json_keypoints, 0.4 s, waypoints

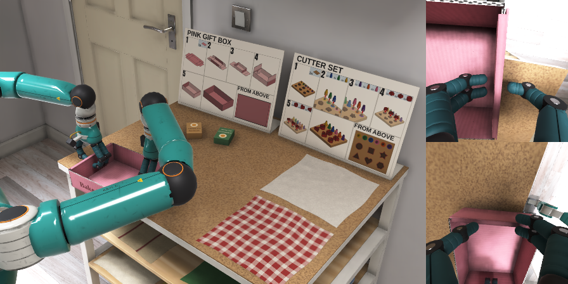R 553 -139 81, -1 0 -100, -96 -26 1, 60, tips 0 -39 137, 12 38 139, -12 38 139. L 519 123 35, -1 0 -100, -12 99 1, 30, tips 0 24 130, 12 -23 130, -12 -23 131. Base. Camera -197 -973 897, 65 55 -53, 64 -76 0
{"right": {"points": [553.9, -139.1, 201.3, 591.4, -128.6, 80.9, 514.3, -149.6, 81.6], "thumb": [0.0, -39.2, 137.5], "index": [11.5, 37.8, 138.5], "middle": [-11.5, 37.7, 138.6]}, "left": {"points": [519.6, 122.9, 155.3, 515.7, 148.3, 35.4, 521.5, 98.6, 35.1], "thumb": [0.0, 24.3, 129.8], "index": [11.5, -22.8, 130.5], "middle": [-11.5, -22.9, 130.7]}, "base": [0.0, 0.0, 0.000]}

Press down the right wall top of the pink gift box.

{"right": {"points": [554.4, -139.4, 190.9, 592.0, -128.9, 70.5, 514.6, -150.0, 71.2], "thumb": [0.0, -39.0, 137.7], "index": [11.5, 38.2, 138.9], "middle": [-11.5, 37.6, 138.7]}, "left": {"points": [519.4, 124.8, 155.0, 515.7, 148.4, 34.7, 521.6, 98.4, 35.2], "thumb": [0.0, 24.4, 129.7], "index": [11.5, -23.4, 130.3], "middle": [-11.5, -23.5, 130.6]}, "base": [-0.4, 0.0, 0.000]}
